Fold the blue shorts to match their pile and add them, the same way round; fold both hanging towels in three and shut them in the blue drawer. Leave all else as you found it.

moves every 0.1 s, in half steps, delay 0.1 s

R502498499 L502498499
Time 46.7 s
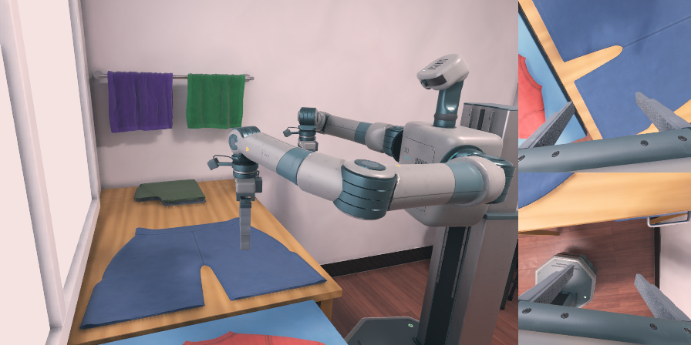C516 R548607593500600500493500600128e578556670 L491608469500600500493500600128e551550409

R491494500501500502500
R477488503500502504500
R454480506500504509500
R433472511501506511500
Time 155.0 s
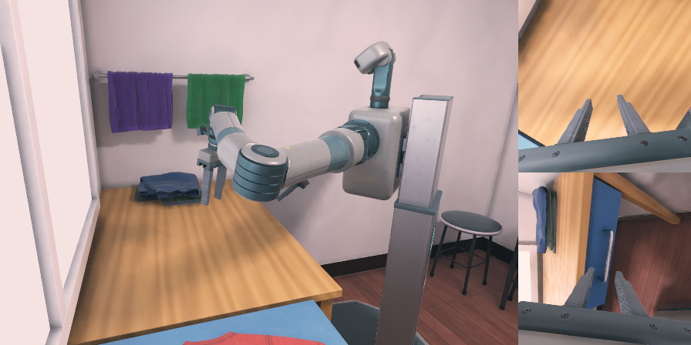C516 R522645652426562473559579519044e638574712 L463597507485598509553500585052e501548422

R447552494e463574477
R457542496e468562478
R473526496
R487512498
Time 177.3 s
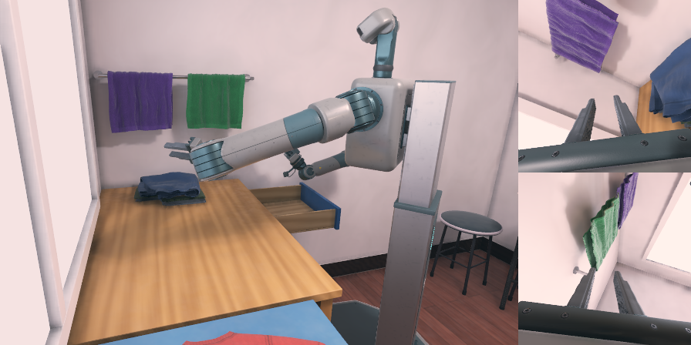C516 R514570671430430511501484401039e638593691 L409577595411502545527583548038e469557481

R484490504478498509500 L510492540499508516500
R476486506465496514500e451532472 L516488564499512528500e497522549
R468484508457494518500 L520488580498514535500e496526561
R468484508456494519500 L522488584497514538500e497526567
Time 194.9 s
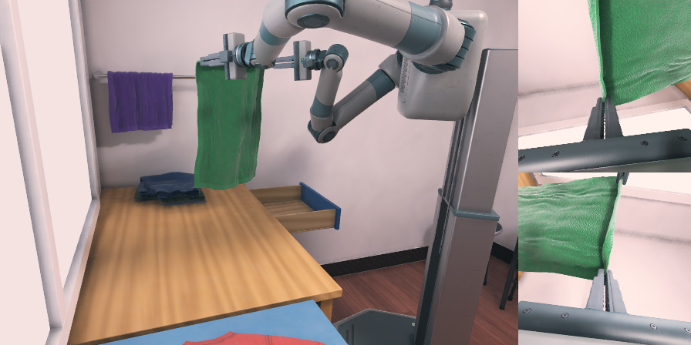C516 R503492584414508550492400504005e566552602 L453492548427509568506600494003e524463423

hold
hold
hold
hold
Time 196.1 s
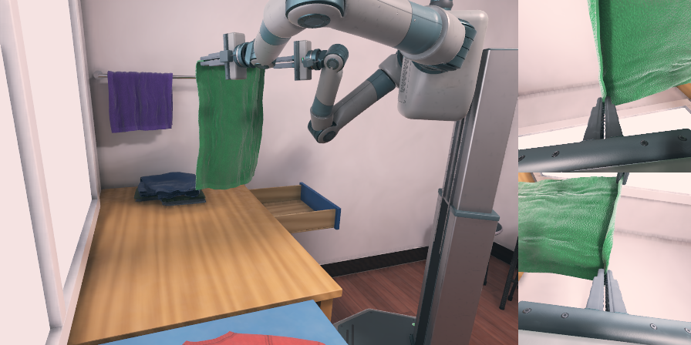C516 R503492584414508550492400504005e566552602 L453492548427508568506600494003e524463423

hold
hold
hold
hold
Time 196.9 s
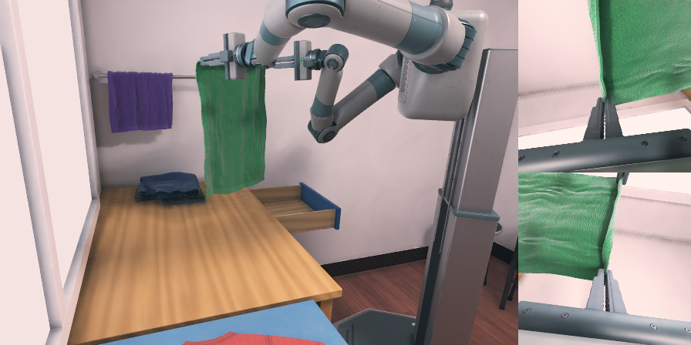C516 R503492584414508550492400504005e566552602 L453492548427508568506600494003e524463423

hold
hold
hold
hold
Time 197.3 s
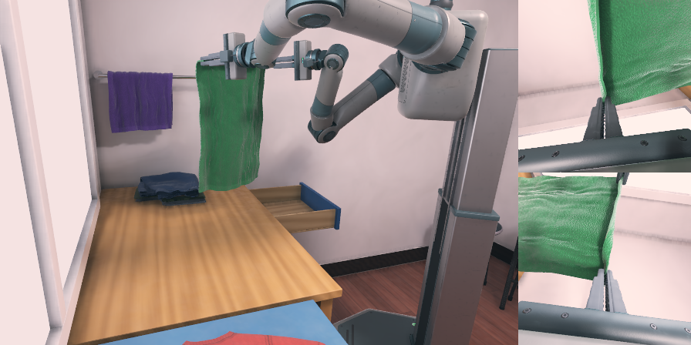C516 R503492584414508550492400504005e566552602 L453492548427508568506600494003e524463423

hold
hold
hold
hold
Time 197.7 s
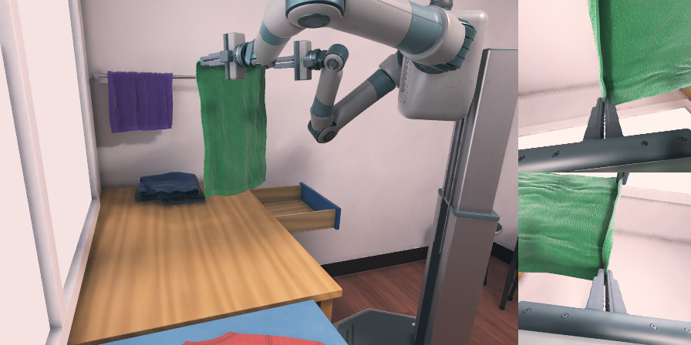C516 R503492584414508550492400504005e566552602 L453492548427508568506600494003e524463423

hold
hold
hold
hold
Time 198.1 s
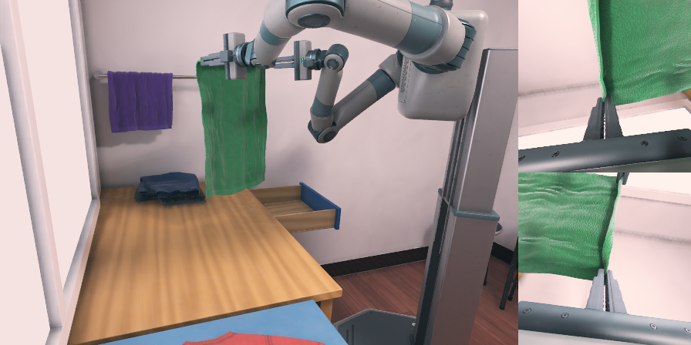C516 R503492584414508550492400504005e566552602 L453492548427508568506600494003e524463423

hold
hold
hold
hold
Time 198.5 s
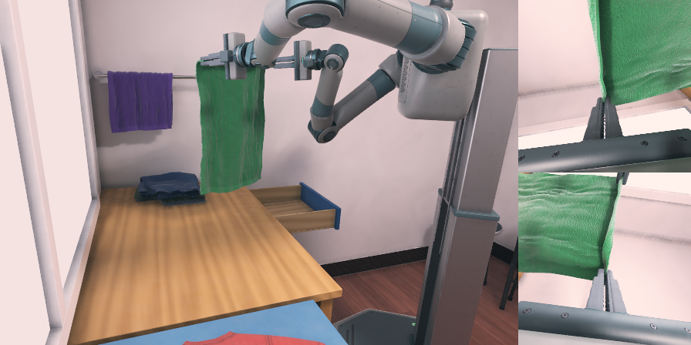C516 R503492584414508550492400504005e566552602 L453492548427508568506600494003e524463423

B503499507
B508496520
B513493534
B518491546
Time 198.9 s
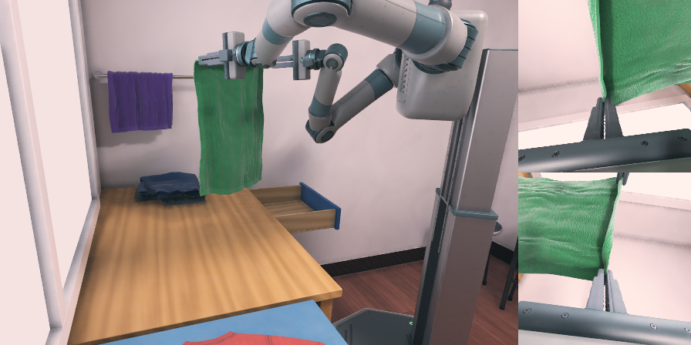C516 R500491579412508547492400503005e563552601 L451491542425508565506600495003e525463421

B522490557
B526489565
B528488571
B530487575
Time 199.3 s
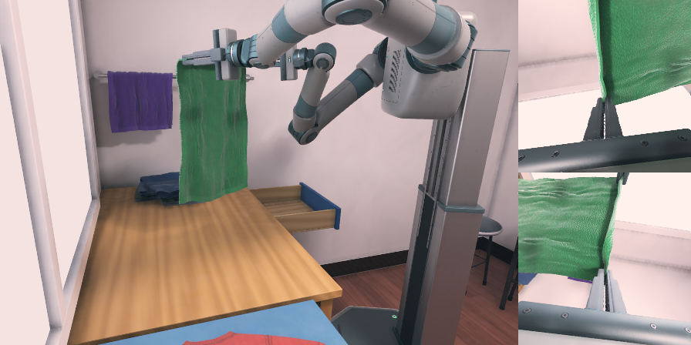C516 R485492560405508531492400502005e545552593 L443492514414509551507600496003e537463409

B529487575
B528487572
B526488567
B523490560
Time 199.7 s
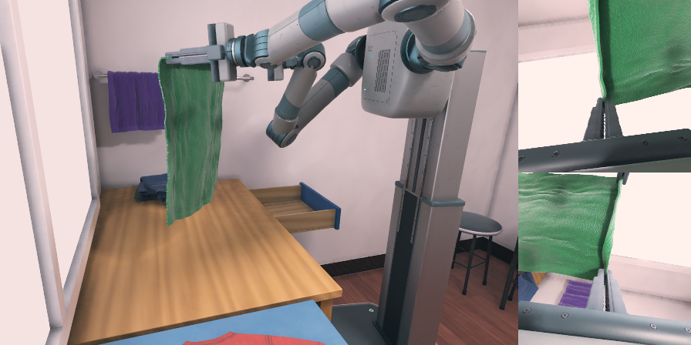C516 R473492535401509512491400500005e523551577 L441492482406509534508600497003e556463396

B519492549
R504498503 B514493537
B509495524
hold
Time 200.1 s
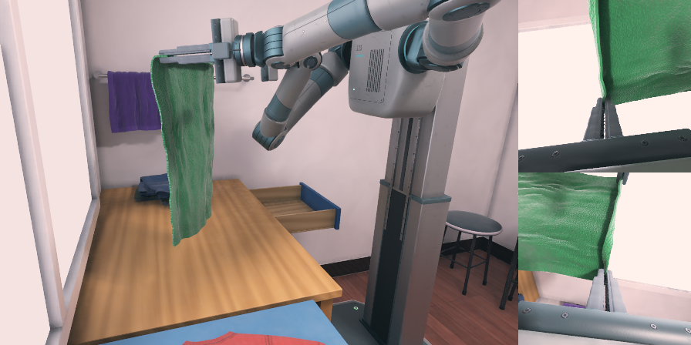C516 R467492513400509496492400499005e511551564 L444492455402509518508600499003e571463389

hold
hold
hold
hold
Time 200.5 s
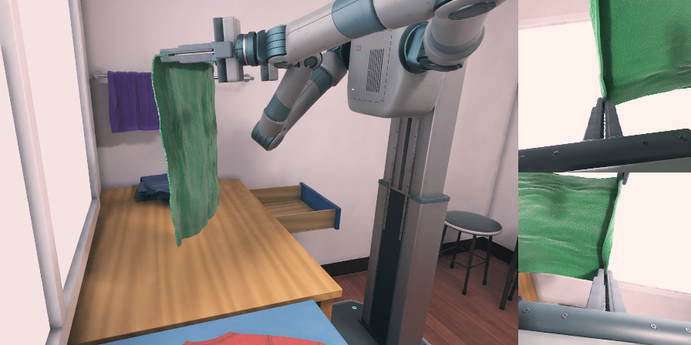C516 R467491512400508495492400499005e509552563 L445491455402508517508600499003e572463389

hold
hold
hold
hold
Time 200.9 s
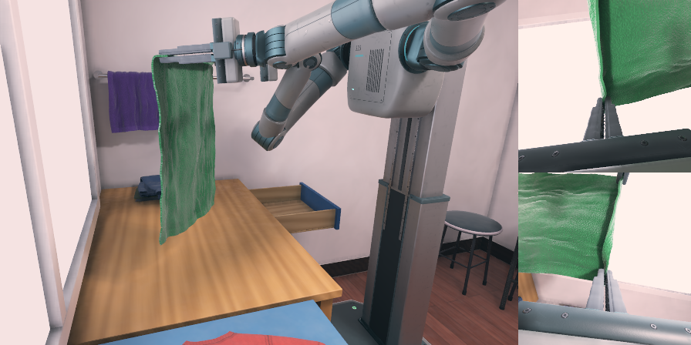C516 R466492512400509495492400499005e509552563 L444492454402509517508600499003e572463389

hold
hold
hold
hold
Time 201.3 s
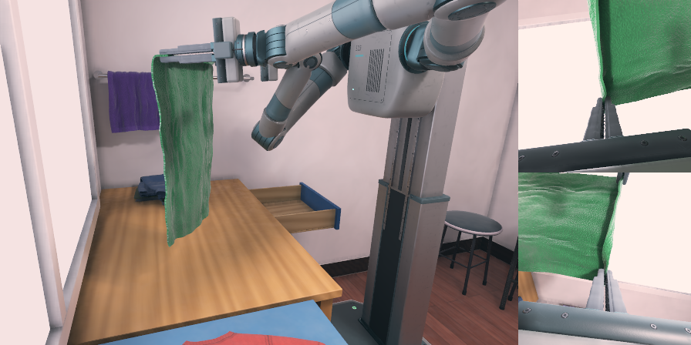C516 R467492512400508495492400499005e509552563 L444491455402508517508600499003e572463389

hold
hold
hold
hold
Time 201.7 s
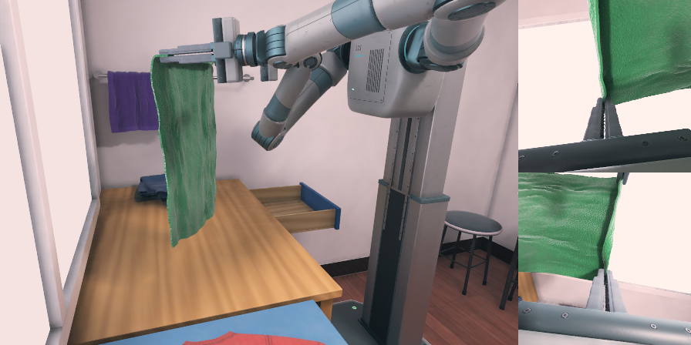C516 R467492512400508495492400499005e509552563 L444492455402509517508600499003e572463389

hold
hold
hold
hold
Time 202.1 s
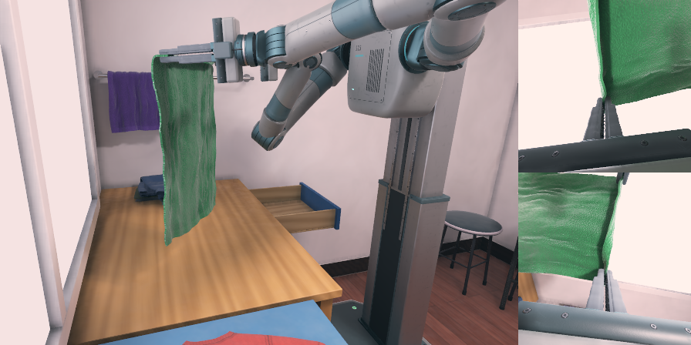C516 R467492512400508495492400499005e509552563 L444492455402509517508600499003e572463389

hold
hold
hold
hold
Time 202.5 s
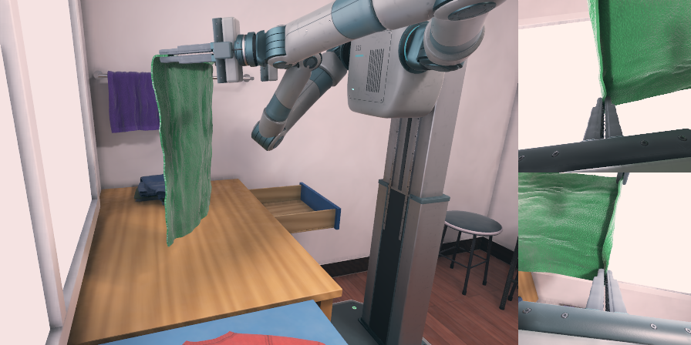C516 R467492512400508495492400499005e509552563 L444492455402508517508600499003e572463389

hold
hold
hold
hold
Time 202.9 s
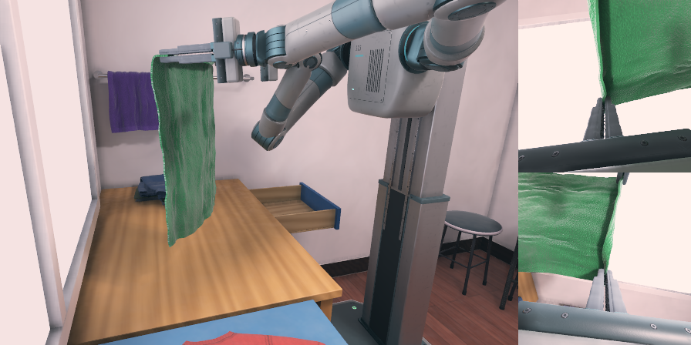C516 R467492512400508495492400499005e509552563 L444492455402508517508600499003e572463389

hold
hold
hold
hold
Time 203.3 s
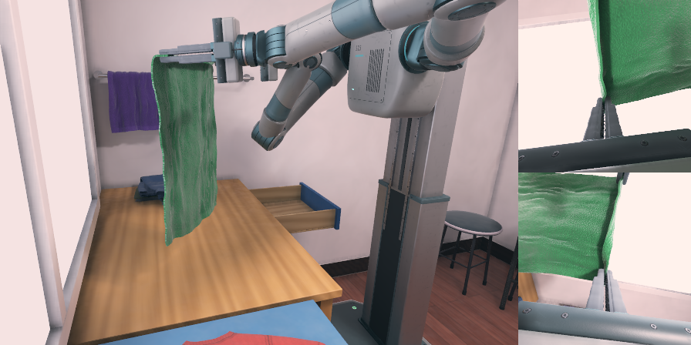C516 R467492512400508495492400499005e509552563 L444492455402508517508600499003e572463389

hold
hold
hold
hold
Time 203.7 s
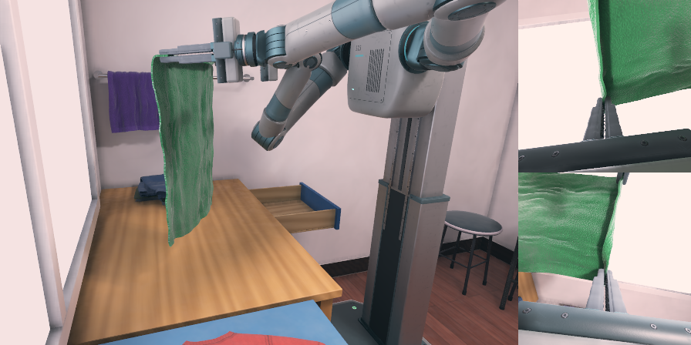C516 R467492512400508495492400499005e509552563 L444492455402508517508600499003e572463389

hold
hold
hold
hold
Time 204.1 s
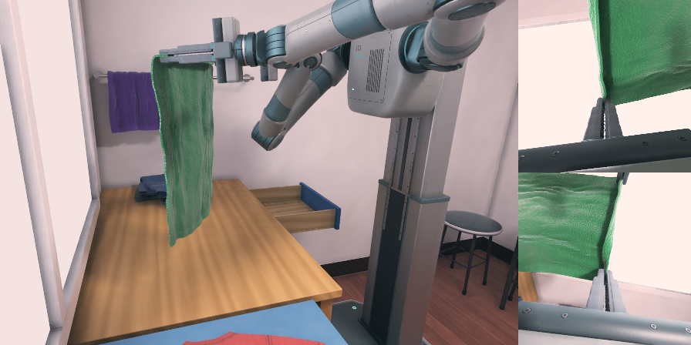C516 R467492512400508495492400499005e509552563 L444492455402508517508600499003e572463389

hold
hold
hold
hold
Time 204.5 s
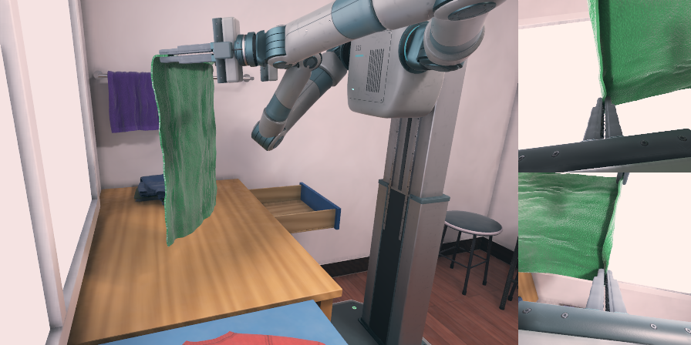C516 R467492512400508495492400499005e509552563 L444492455402508517508600499003e572463389

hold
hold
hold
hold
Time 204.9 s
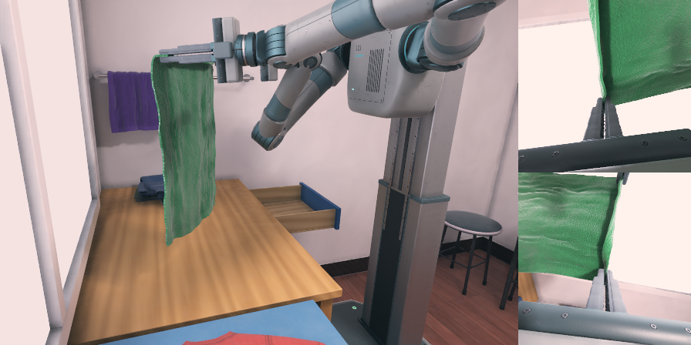C516 R467492512400508495492400499005e509552563 L444492455402508517508600499003e572463389

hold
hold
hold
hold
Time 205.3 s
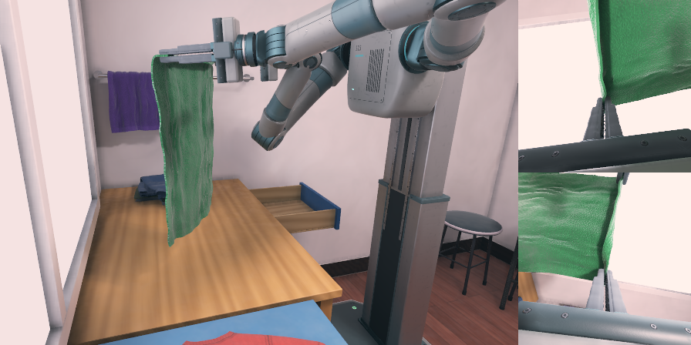C516 R467492512400508495492400499005e509552563 L444492455402508517508600499003e572463389

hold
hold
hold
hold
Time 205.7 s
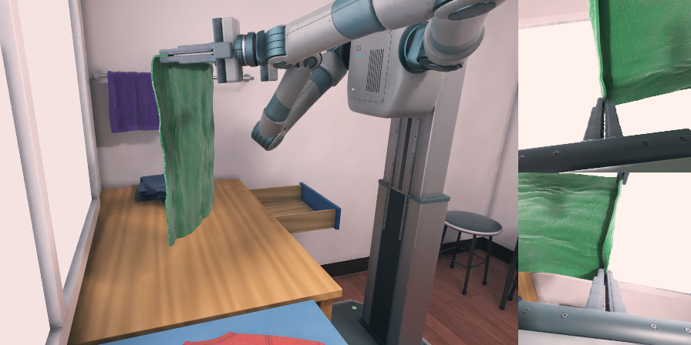C516 R467492512400508495492400499005e509552563 L444492455402508517508600499003e572463389

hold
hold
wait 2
R497500511501496497500e505508509 L508498507499498498500
R491500516500490496500e508514516 L515500510500494496500
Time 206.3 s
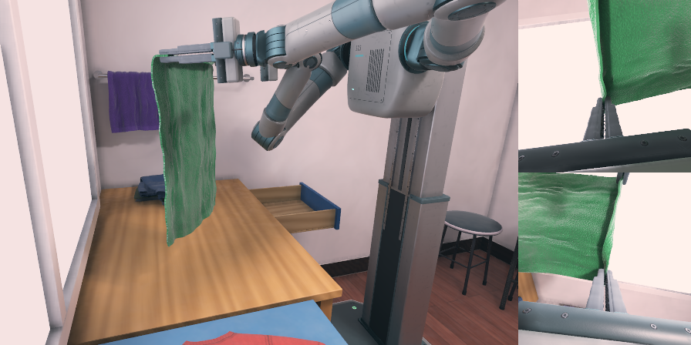C516 R467492512400508495492400499005e509552563 L444492455402508517508600499003e572463389

R485502524501484493500e503516528 L519500515501490493500
R484504529502478490500 L524502519500488491500
R481504533503474489500 L528502519498486488500
R479504534502472487500 L531506520497484486500
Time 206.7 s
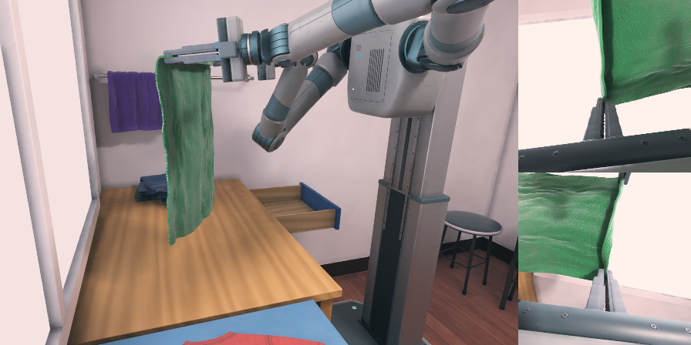C516 R464492515402512487488401498005e510554566 L447492456402511513512599499003e571460390

R478504535504470486500 L533504519499484485500
R479504534503470485500 L534506518500482487500
R482504534504470486500 L537506519500482487500
R486506533503472485500 L539506522499484485500e474460527
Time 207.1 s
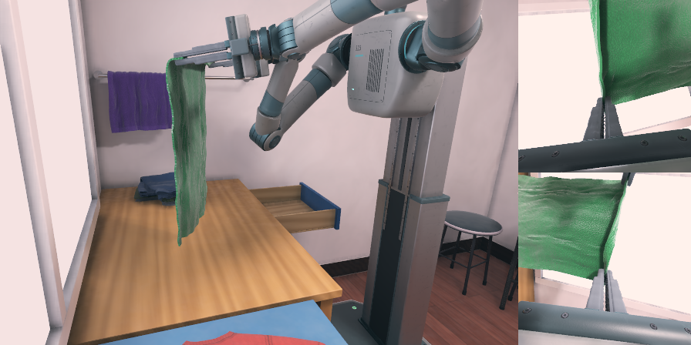C516 R460493520406520471481402493005e507554575 L452493458402519504519598500003e568454393

R493506533506478481500 L544506524500486479500e479450529
R502502526508484480500e462466522 L545506526500490475500e487444527
R513482502507486487500e418418564 L541506521501492477500e493452522
R517480489507490492500e382364628 L531504515501496481500e499466516
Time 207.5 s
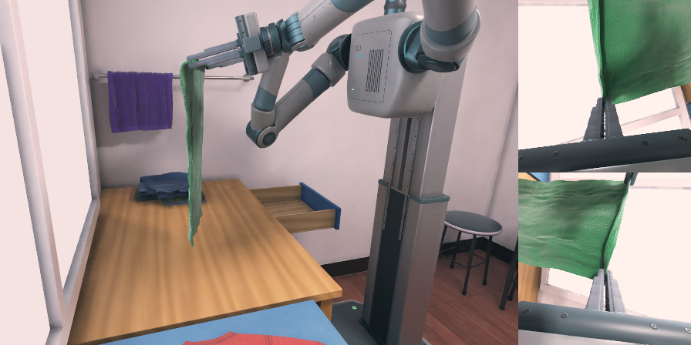C516 R458495525414530459473404487005e503552582 L458494462405529496529596502003e565447397

R509500504508498489500e370320682 L524504512501498488500e501476511
R497524529507504483500e403332671 L520502512502498490500e500480509
R496528536506504481500e446384619 L518502513500498491500e498482510
R501518527505502484500e475434561 L520500512501498488500
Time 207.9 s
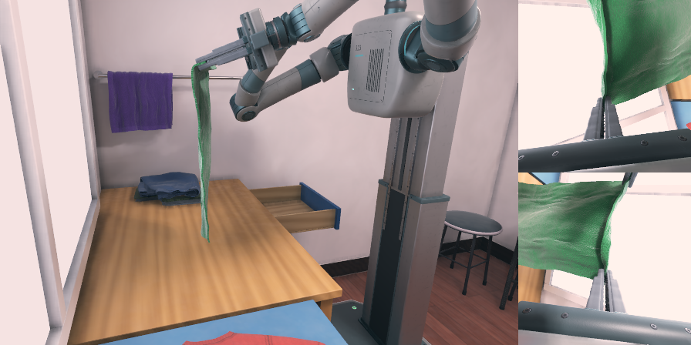C516 R460493523416534458471406484004e484528604 L463495463407537494537593503003e566442399

R507506514506500486500e485460526 L524502512501498488500
R511506512510500481500e484458513 L537504514501498481500
R515506515513498477500e480436522 L549508519502496474500
R516508521515498472500e478420532 L557508526504494469500
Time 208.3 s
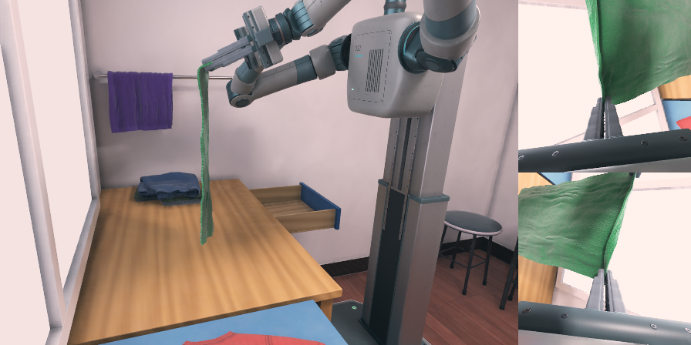C516 R460496528419544460461410481004e481518612 L467496466411544494544590504003e566438400

R519508526515498469500e479416534 L562508533503494467500
R523510526515498469500e484424529 L565508533503494467500
R527510526515498469500e487430527 L566508531503494467500
R533512523515500469500e490430523 L566510526505494466500
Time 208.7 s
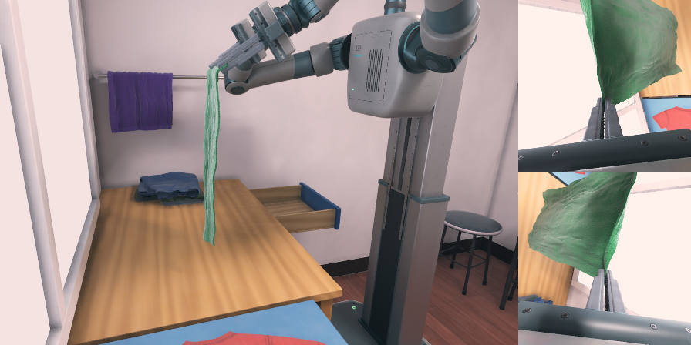C516 R462498531428559464447420473004e477505617 L476498470420560492559580507003e567428405

R541512521514502467500e491428518 L566514526505494466500
R551516523514506467500e492424515 L567516523506492468500
R558516524513508468500e494428510 L569518524506490468500
R565518524514510470500e494432506 L571518523507490467500
